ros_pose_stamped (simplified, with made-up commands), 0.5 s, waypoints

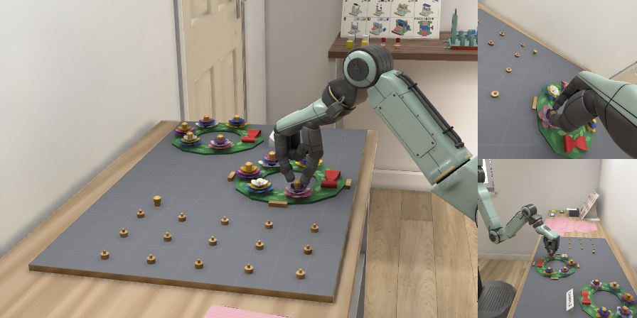R 584 -253 63, 4 -2 -100, 91 -42 4, 3, tips 19 39 149, 22 69 150, 8 53 87, -13 48 78. Camera 461 947 550, 18 -92 -35, -98 -18 -3
pose: {position: {x: 0.5836, y: -0.2533, z: 0.0630}, orientation: {x: 0.843, y: 0.538, z: 0.010, w: 0.017}}
gripper: {position: 0.0034}
thumb: {thumb_x: 0.0194, thumb_y: 0.0385, thumb_z: 0.1486}
index: {index_x: 0.0219, index_y: 0.0693, index_z: 0.1504}
middle: {middle_x: 0.0084, middle_y: 0.0529, middle_z: 0.0872}
ring: {ring_x: -0.0135, ring_y: 0.0483, ring_z: 0.0778}

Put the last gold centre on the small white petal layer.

pose: {position: {x: 0.6140, y: -0.2458, z: 0.0911}, orientation: {x: 0.843, y: 0.538, z: 0.010, w: 0.017}}
gripper: {position: 0.0190}
thumb: {thumb_x: 0.0193, thumb_y: 0.0286, thumb_z: 0.1486}
index: {index_x: 0.0197, index_y: 0.0814, index_z: 0.1504}
middle: {middle_x: 0.0084, middle_y: 0.0528, middle_z: 0.0894}
ring: {ring_x: -0.0135, ring_y: 0.0483, ring_z: 0.0799}
